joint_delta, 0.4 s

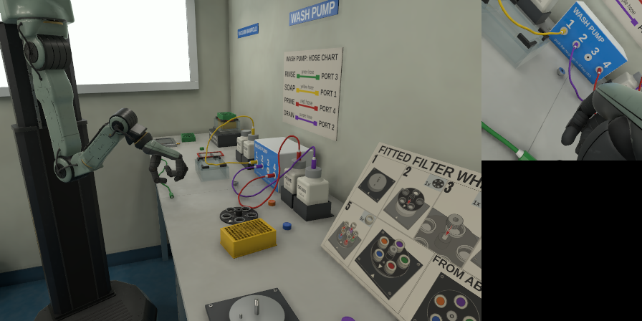R joints -25 -2 132 21 -95 -38, 423 246 59, 16 -2 -99, 36 93 4, 11, tips 22 35 128, 23 78 130, 8 53 89, -13 48 79. Torso joints 685. Base. Camera 1403 -246 458, -74 61 -29, 64 77 -1

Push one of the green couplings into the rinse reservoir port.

R474454467481580491501t501501500i500501500m500500500r500500500 B500500500
